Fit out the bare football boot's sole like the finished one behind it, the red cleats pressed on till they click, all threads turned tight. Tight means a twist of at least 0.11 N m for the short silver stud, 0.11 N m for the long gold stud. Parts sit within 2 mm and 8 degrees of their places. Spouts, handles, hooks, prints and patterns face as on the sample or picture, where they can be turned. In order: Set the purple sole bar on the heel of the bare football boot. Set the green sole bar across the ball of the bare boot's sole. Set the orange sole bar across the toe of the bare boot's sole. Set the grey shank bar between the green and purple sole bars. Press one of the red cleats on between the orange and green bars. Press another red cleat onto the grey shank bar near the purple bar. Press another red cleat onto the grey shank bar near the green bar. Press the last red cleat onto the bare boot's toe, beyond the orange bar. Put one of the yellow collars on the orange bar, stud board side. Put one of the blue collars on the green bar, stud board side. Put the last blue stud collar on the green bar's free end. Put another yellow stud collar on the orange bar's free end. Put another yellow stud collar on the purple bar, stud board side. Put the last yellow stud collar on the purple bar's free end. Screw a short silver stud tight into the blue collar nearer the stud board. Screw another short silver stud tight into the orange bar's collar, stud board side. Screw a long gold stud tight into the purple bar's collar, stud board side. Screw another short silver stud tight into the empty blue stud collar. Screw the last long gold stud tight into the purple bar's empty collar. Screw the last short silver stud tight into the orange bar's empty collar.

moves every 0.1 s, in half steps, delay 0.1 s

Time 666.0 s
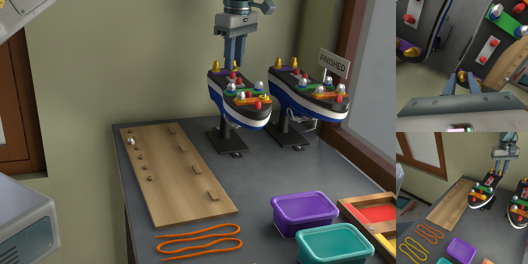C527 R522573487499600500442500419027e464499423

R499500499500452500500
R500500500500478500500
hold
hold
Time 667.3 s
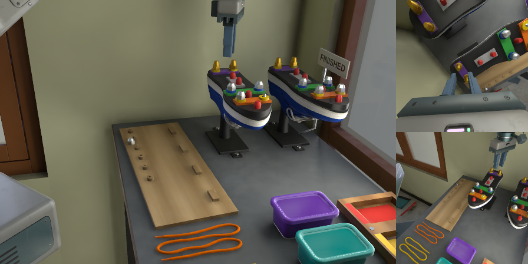C527 R517565485499600500481500402027e461490419

R431510474500462500500
R429514475500462500500
R430520476500464500500
R432522475500464500500
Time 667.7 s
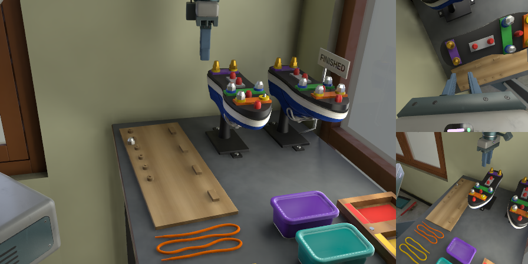C527 R502566480500600500508500400027e453477412

R433526477500462500500
R435528478499462501500
R436532477497464500500
R437536478500464500500
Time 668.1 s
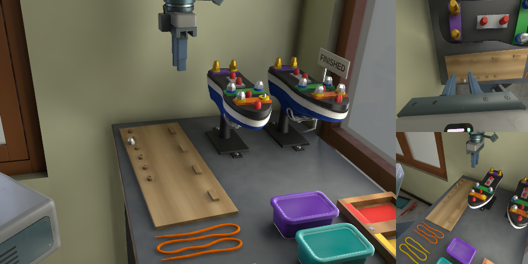C527 R487572474500600500536500407027e447470408

R439540480500462500500
R442542480500462500500
R446548481500464500500
R449552482500464500500
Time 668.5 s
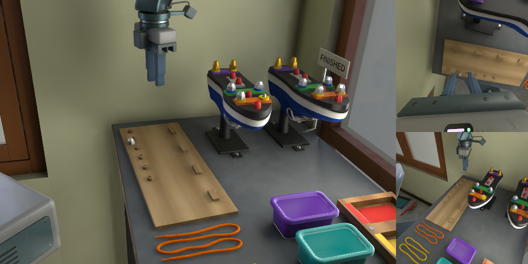C527 R474580470500600500560500420027e444468406

R456558483500462500500
R460560485500462500500
R468564488500464500500
R475562493500466500500
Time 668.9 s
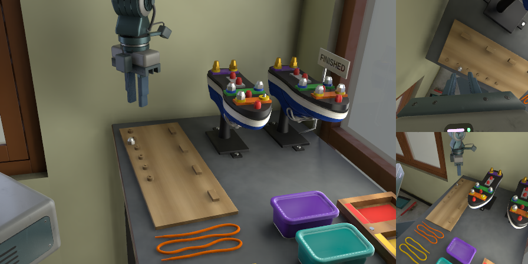C527 R464592466500600501580500440027e444469408

R483556496500472500500
R492546497500478500500
R497530497500484500500
R499518499500490500500
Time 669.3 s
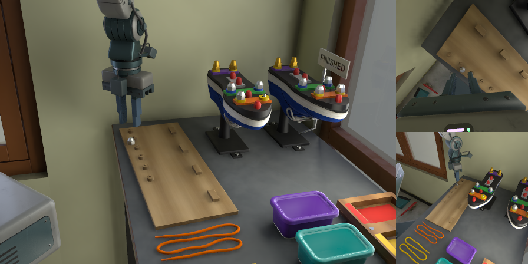C527 R460604464500600501591500459027e447474413

R500508500
hold
hold
hold
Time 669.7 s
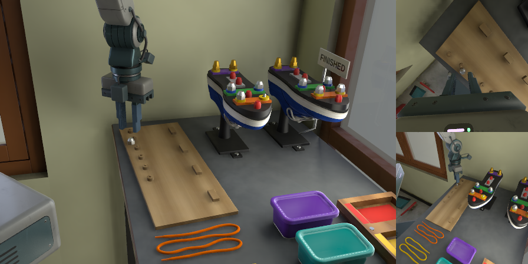C527 R460607464500600501593501463027e448476414

hold
R501508499499500499497
R501516499
R501522499
R501524499
R500526500
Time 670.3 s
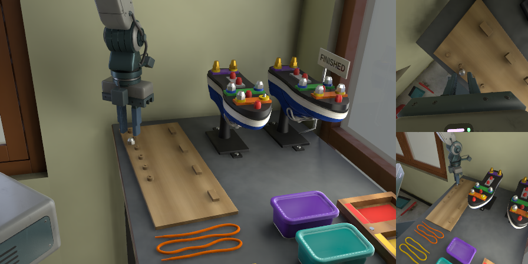C527 R460610464500600500593500463024e448478416

R500526500
R500518500
R500512500
hold
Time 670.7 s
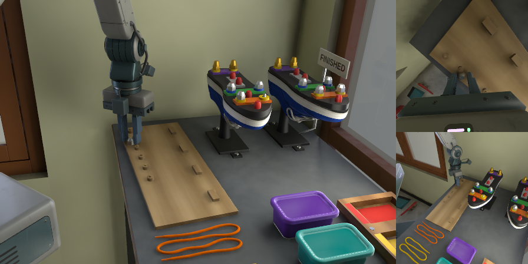C527 R460615464500600500593500463024e449481419

hold
R501498499500500500476
hold
R500500500
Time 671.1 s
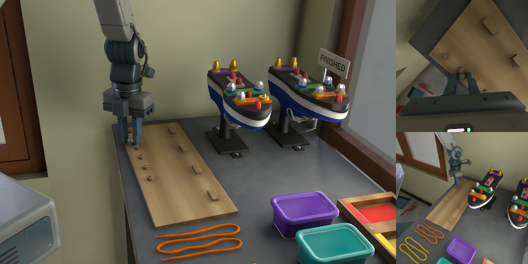C527 R460616464500600500593500463017e449481419

hold
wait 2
R500490500
R500478500e504488486
R503458497500496500500
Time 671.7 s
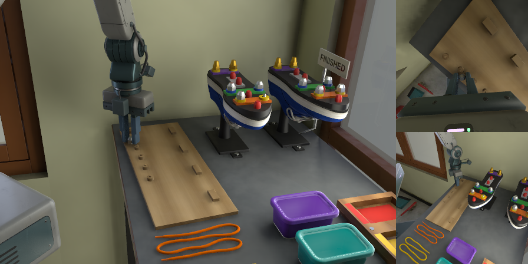C527 R460614464500600500593500463017e449481419

R507442496500490500500
R520424493500484500500
R536414486499480501500
R555414480499478501500
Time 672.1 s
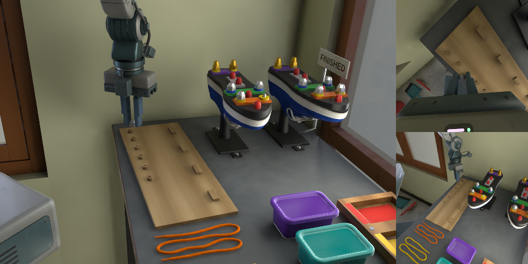C527 R464601463501600500596500471017e449474411

R566420478499478499500
R574428474499478499500
R578434473500476500500
R585440472499476501500
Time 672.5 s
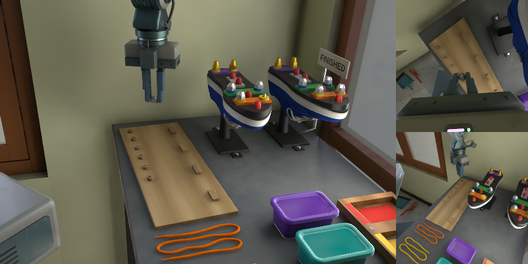C527 R478584458501600500599499488017e452467398

R589446471500478500500
R589450471500478500500
R590454468499476499500
R592458468499476499500
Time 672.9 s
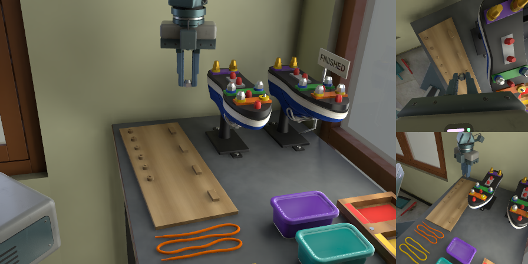C527 R497572452500600500600500505017e458465389

R595464468499476499500
R597468467500478500500
R592472468500478500500
R585482472500480500500
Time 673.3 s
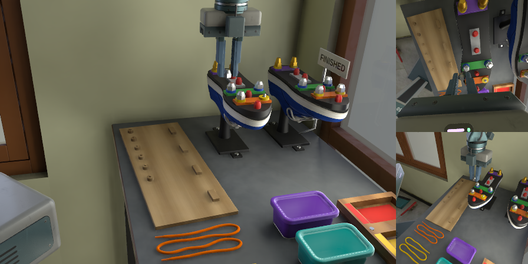C527 R518564446500600500597500522017e465468384

R573490477499484499500
R558500480499488499500
R542508487500490500500
R525514491500494500500
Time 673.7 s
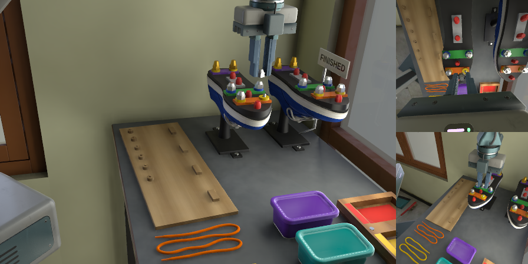C527 R532563441500600500594500533017e473474382

R509514498501496499500
R500510500
hold
R500500500
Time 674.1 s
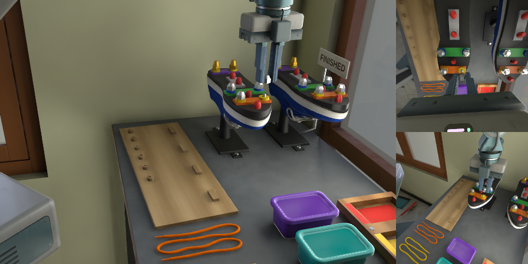C527 R534565440500600500593499536017e475476382

hold
hold
R500502500
R500508500
R500512500
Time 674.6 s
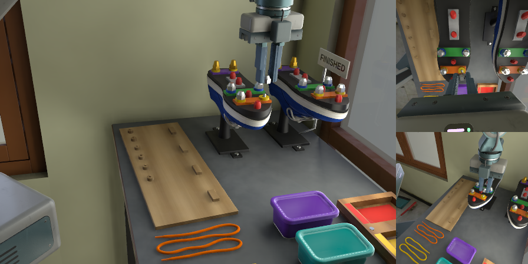C527 R535566440500600501593499536017e475476382

R500512500
R500510500
R500510500
R500512500
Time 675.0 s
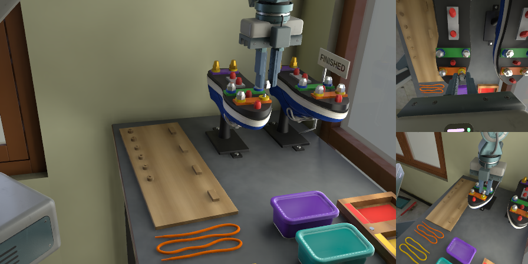C527 R535568440500600501593499536017e476476382

R500512500
R500510500e507506496
R500510500
R499512499
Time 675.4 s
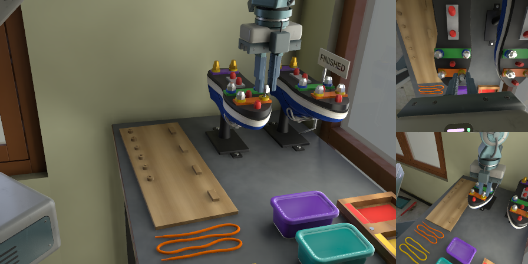C527 R534571441500600501593499536017e477477382

R499512499
R500508500
hold
hold
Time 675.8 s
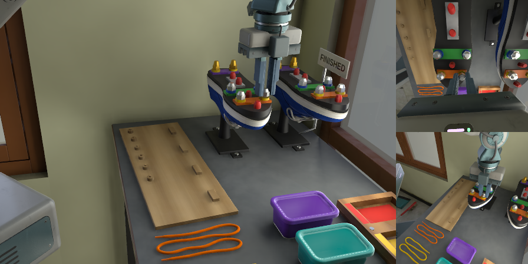C527 R534572441501600501593499536016e477478382

R500504500500534500500
R500504500500568500500
R500502500500592500500
R500502500501606501500
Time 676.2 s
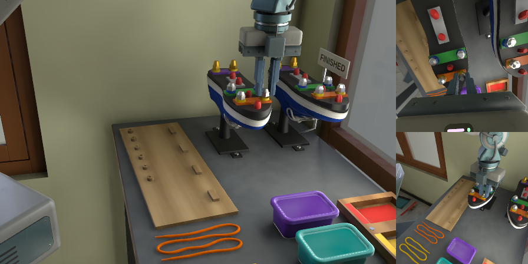C527 R535572441501600500600499504015e476478384

R500502500501612501500
R500502500501614501500
R499502501503614500500
R499502501503614500500
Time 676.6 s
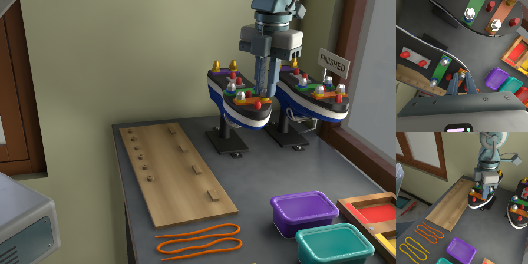C527 R535572441500600500571500430015e472477389

R499502501501614501500
R499502501501612501500
R499502501503612500500
R499502501503612500500
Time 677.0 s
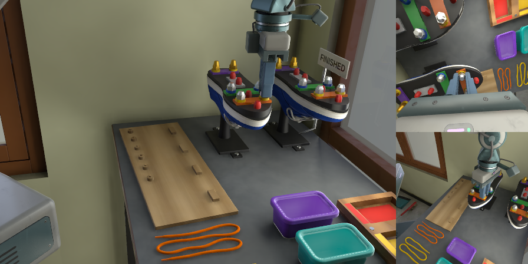C527 R535573440500600500495500400015e468476395

R500502503503612500500
R500502503504612502500e489504518
R501502501504612502500
R501502501503612500500
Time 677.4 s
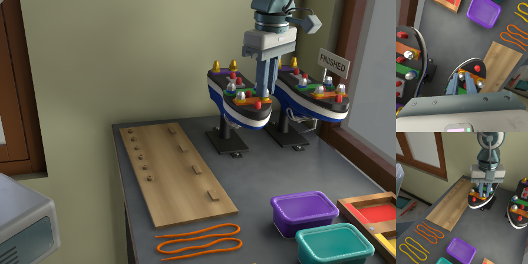C527 R535573440500600501423500436015e465477400

R501502501503612500500
R501502501503608500500
R501502501501580499500
R501502501501550499500
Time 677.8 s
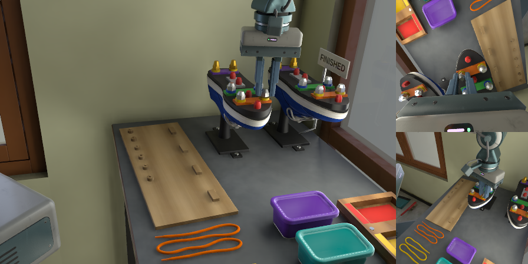C527 R535573440500600501401500510015e462478405

R501502501500524500500
hold
hold
R500500500500500500500
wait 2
